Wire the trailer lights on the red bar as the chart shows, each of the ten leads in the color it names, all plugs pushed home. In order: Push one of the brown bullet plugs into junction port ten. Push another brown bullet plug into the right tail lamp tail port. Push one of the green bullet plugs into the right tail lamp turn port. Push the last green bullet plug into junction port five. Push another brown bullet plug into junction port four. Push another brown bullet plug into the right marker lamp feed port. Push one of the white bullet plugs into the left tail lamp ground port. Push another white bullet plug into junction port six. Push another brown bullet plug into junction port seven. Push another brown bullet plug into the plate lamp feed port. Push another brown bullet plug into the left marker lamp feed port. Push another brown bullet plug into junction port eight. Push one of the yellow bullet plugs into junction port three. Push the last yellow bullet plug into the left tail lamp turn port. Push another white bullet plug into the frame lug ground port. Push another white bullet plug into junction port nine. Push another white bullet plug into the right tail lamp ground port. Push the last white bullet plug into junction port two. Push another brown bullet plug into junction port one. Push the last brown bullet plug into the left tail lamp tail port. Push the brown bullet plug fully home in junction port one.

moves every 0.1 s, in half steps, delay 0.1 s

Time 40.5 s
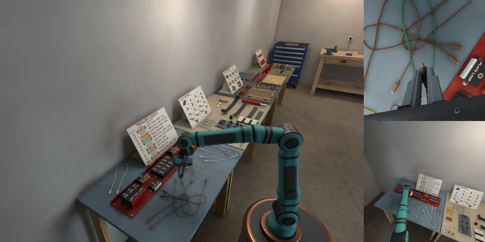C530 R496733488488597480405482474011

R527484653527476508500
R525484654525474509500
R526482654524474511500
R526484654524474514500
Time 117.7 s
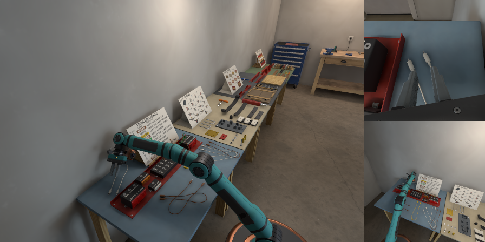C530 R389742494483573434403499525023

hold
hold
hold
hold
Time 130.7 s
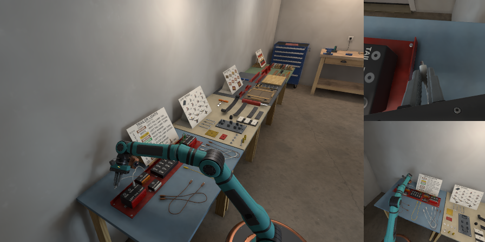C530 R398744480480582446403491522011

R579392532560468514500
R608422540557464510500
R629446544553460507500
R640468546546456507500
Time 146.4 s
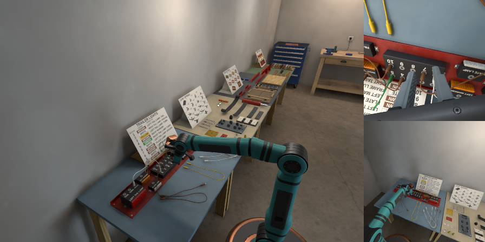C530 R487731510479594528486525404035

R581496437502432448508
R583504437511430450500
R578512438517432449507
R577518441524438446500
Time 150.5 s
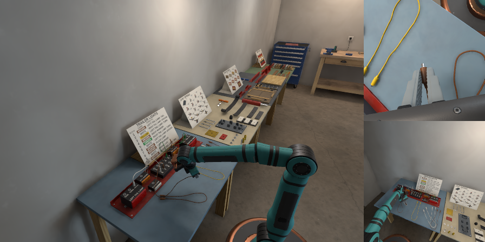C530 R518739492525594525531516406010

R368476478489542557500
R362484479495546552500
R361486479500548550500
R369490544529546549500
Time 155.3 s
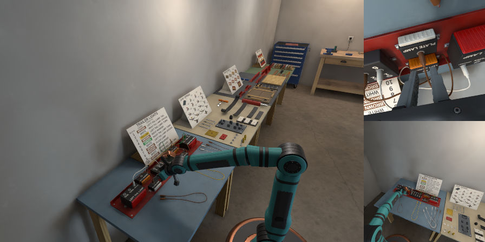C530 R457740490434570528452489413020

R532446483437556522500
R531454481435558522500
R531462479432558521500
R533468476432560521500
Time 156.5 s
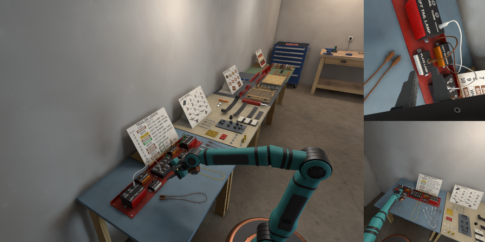C530 R475727478431572513443436552023

R534524473432558509500
R528530477433558508500
R521540481435554506500
R515542487441548505500
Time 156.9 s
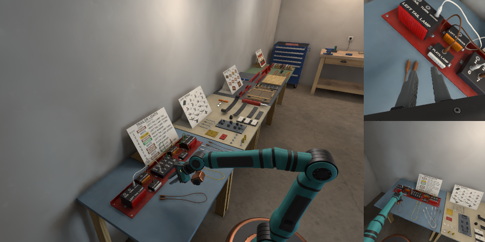C530 R480732473431572508473464589023

R510542492449542504500
R508538498459534503500
R504534499469528501500
R502524499479518500500
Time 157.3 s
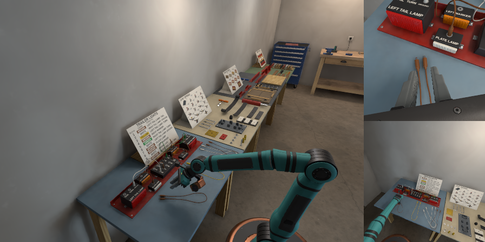C530 R481740472431572503498493600023

hold
hold
hold
R492510500500500500497
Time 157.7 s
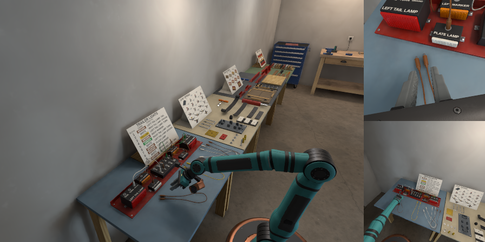C530 R481743472431572503504500600023

R480522502
R463538503
R453546504501500502497
R451554505
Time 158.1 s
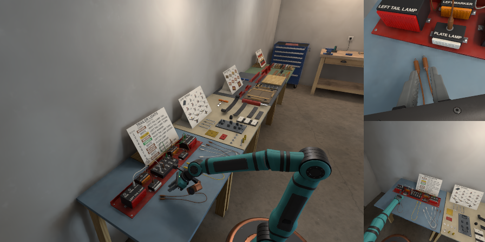C530 R477747472431572503504500600017

R454556506
R463550503
R471544503
R481532500500500500500
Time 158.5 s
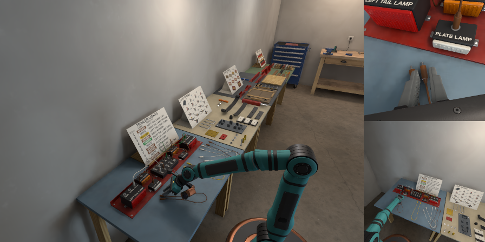C530 R469757473430572503504500600017

R489524499
R496512499
hold
hold
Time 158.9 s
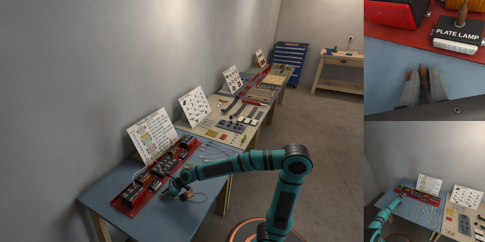C530 R467761473430572503504500600017

hold
R500500500500500500483
hold
hold
hold
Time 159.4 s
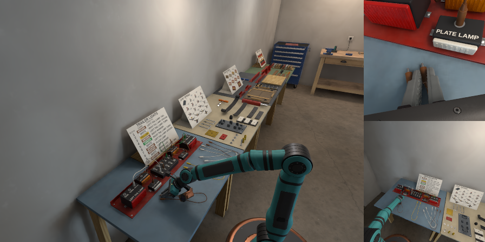C530 R466761473430572503504500600011

hold
hold
R502478499
R504454499502498499500
R508424500516490497500
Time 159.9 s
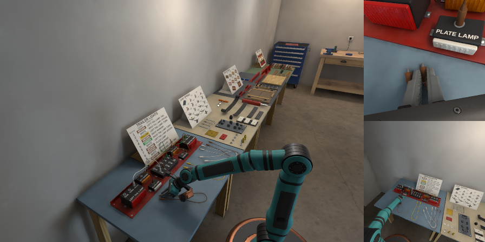C530 R466761473431572503504500600011

R510408499532478496500
R510396499550466493500
R508394499560458490500
R502392506568452489500
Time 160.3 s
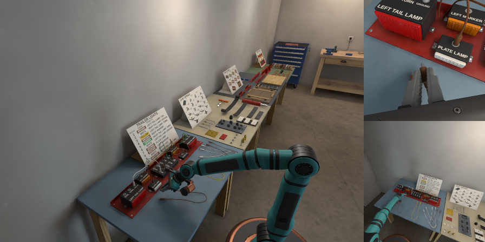C530 R468746473432573506492484598011

R495398510570450486500
R483408517571448483500
R471418525570448480500
R458434533570448477500
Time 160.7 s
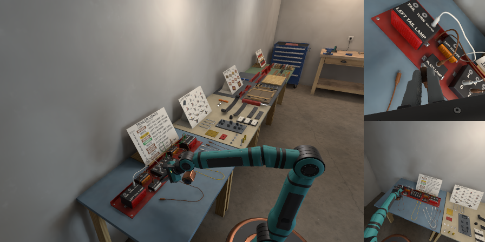C530 R467728475434574517461448576011

R447448538570448476500
R439466544569448474500
R434480547568450472500
R433496550567450468500
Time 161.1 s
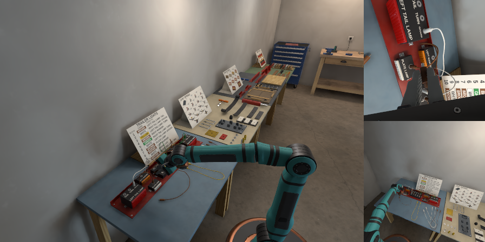C530 R458719481439574527433433532011

R432510549565450468500
R438528547563448465500
R444546545562448463500
R455566540561450461500
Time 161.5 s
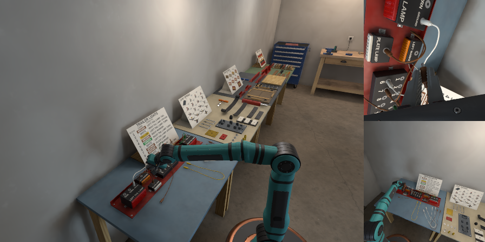C530 R446720490443573538418446482011

R463580534558454460500
R471586531552458462500
R472582529543464466500
R471572530530474476500
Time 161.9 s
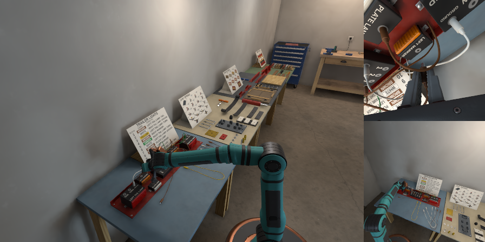C530 R438734497449571548420480444011

R470558532517484485500
R472534531509492495500
R476516529503498498500
R486502518
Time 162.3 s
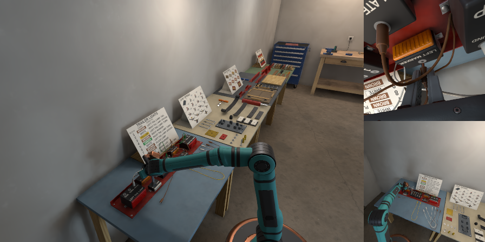C530 R432745503451570552426498432011

hold
hold
hold
hold
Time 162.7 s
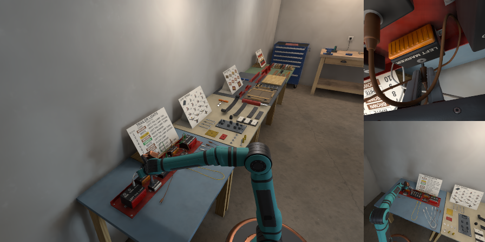C530 R430746505451570552426499432011

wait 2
R502498499502498499500
R502500499
R502504499502498499500
R502506499
R502510499
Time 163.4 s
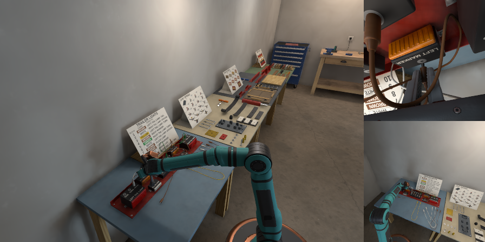C530 R430747505451570552427500432011

R502512499
R502516499
R502518499
R502520499
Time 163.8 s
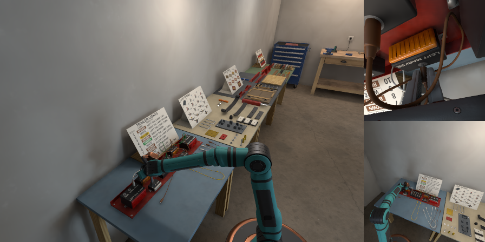C530 R430748505450569553427500432011

R502520499
R502518499
hold
R502504499
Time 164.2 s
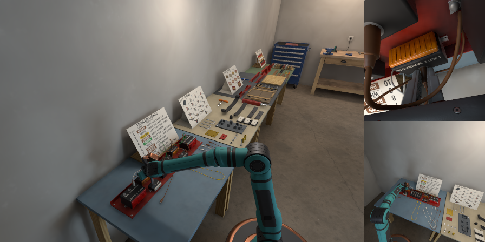C530 R430750505450569553427500432011

R502498499
R502496499
hold
hold
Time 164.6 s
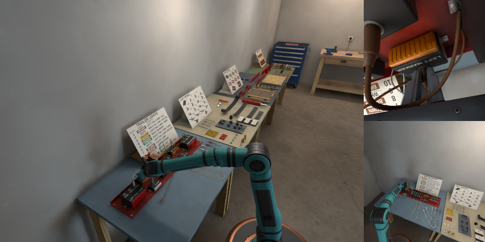C530 R430750505451570552427500432011

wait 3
R502494496
hold
hold
R502494496500498500510
R503494498500498500509
hold
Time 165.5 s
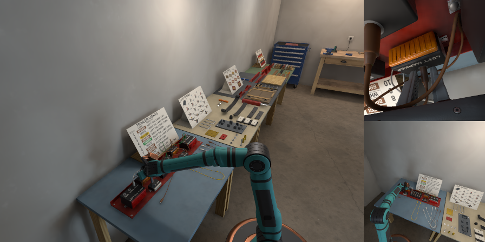C530 R430749505451570552427500431021

hold
R504488495
R511468488
R520444478497502502500
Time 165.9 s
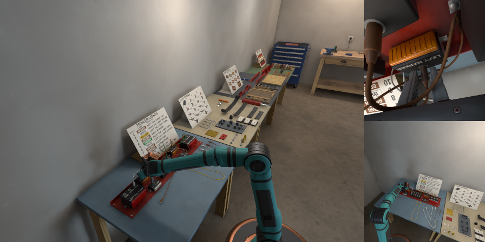C530 R431749505451570552428500431020

R527424471488504503500
R532418468471512499500
R537418468449520496500
R542426464431530492500
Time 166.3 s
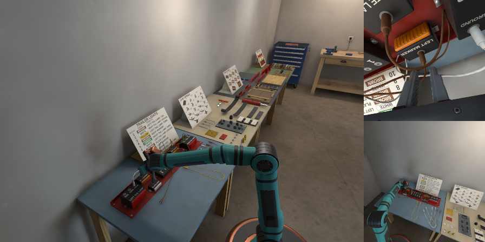C530 R435736500452575546425493435020

R547434461424536489500
R555442457427544485508
R565452457433554484500
R573466455440562485514
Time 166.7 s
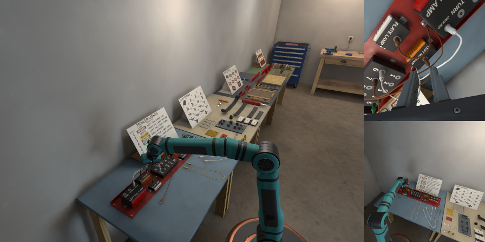C530 R444725494466592519411475462028

R583482457445568488500
R587498458449570495507
R587516460450572502500
R581528463448568510508
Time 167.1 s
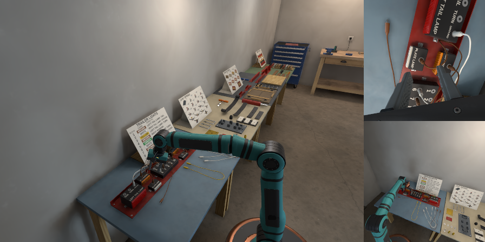C530 R458723487473596499404474510043

R572542464442562516500
R562550469437554517505
R553554474434544516500
R543554480438534513500
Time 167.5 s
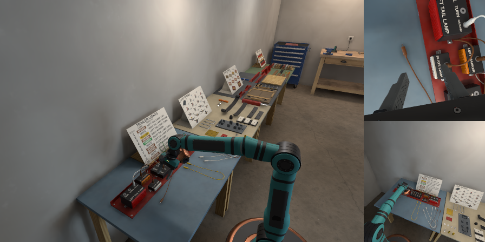C530 R470730480460589477418477553056

R535550485444526509500
R528542486454520505500
R524536488462514502500
R518526490476508500500
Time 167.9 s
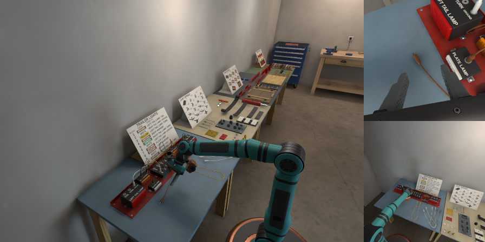C530 R476739478450575457430494571056

R512514495
hold
hold
hold
R492510489500492500488
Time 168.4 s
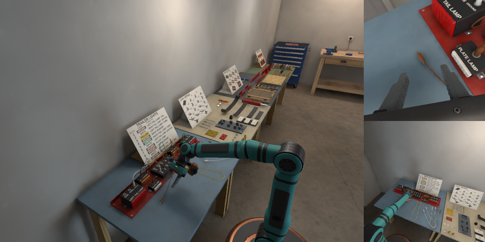C530 R477742477449572452431500573056

R483522477500484500475
R472536464501470498500
R467542457501460498493
R464550453500454500500
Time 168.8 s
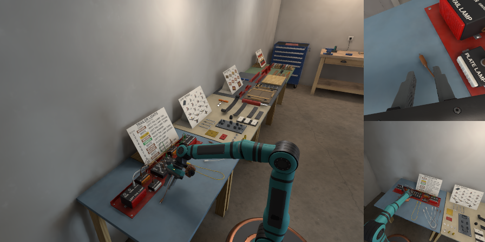C530 R474747473456572447423500564024

R465552453499456502500
R472550459499466502500
R480546466499480501500
R487536477
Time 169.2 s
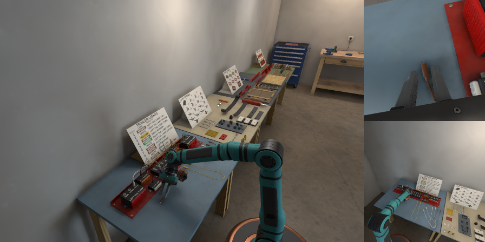C530 R468756466470572438410500543024

R494528484500498500500
R498514491
R501506494500500500476
hold
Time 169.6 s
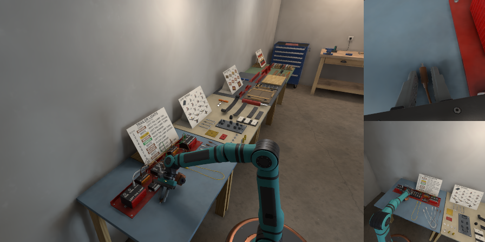C530 R466761463471572437409500542024

hold
R502498499
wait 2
R503476500
R504452502503498500500
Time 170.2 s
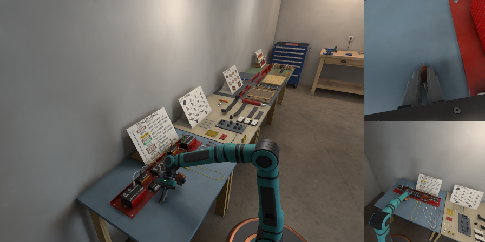C530 R466761463471572437409500542011

R505424506515494506500
R506408511533488512500
R510398521551480514500
R514392533564474515500
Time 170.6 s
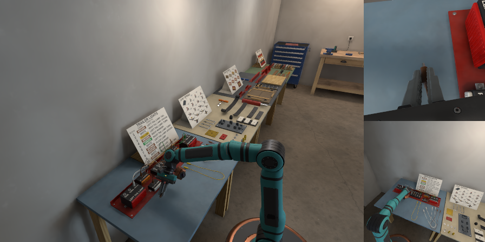C530 R467749465471578444407492537011

R521402555569466510500
R526416573568460507500
R531438595565452503500
R535456609559446504500
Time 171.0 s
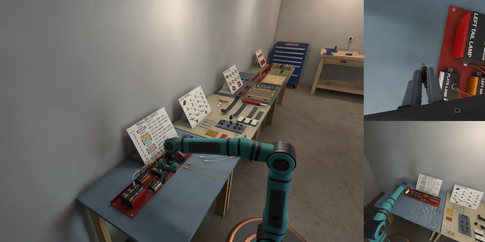C530 R470732475474593473403476509010

R539472620552440505500
R540480622546438509500
R541486624544438514500
R539490622543440522500
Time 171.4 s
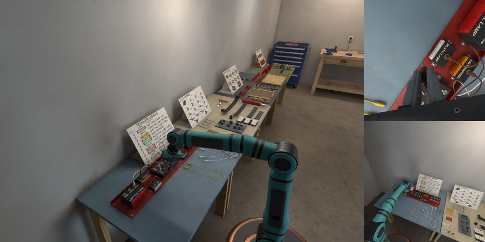C530 R477727496476597494409475466011

R534500619548444528500
R524514614554450532500
R509538601561458536500
R494560584566464535500
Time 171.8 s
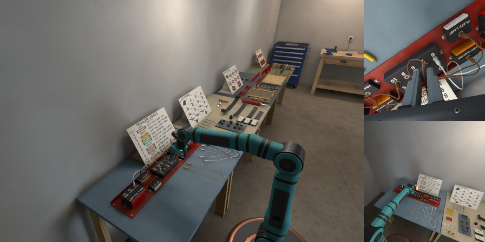C530 R482728517459591511431478431010

R479578562564472531500
R468580543559478524500
R460570529541486515500
R456556525525492509500
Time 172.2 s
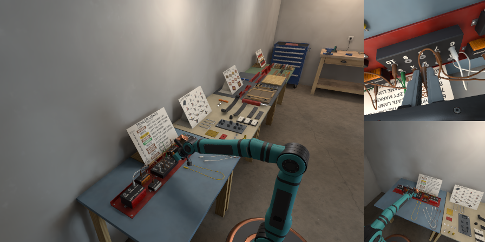C530 R477740528441574533447496415010

R459534524
R466518520
R481502512502500501500
hold
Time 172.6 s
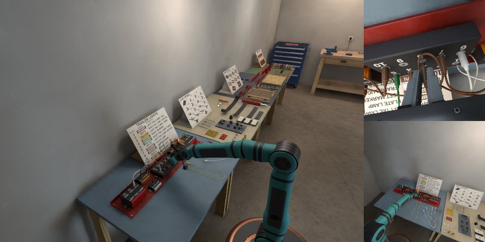C530 R470747532439570537449501414010

hold
hold
R502498499
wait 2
R502500499498502501500
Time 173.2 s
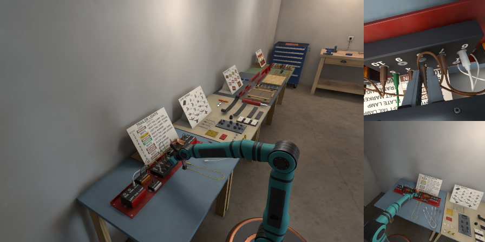C530 R470747532439569538449501414010

R504502499
R502506499498502501500
R502508499
R502510499
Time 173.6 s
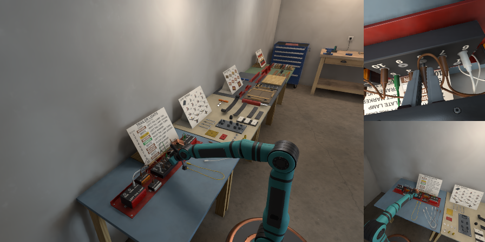C530 R470748533439570538448500415010

R502512499
R501516497
R501520497
R501520497
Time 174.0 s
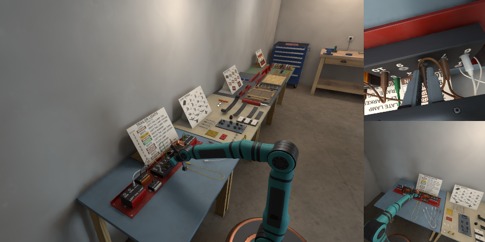C530 R470749533438569538448500415010

R501522497
hold
R501512497
R501504497
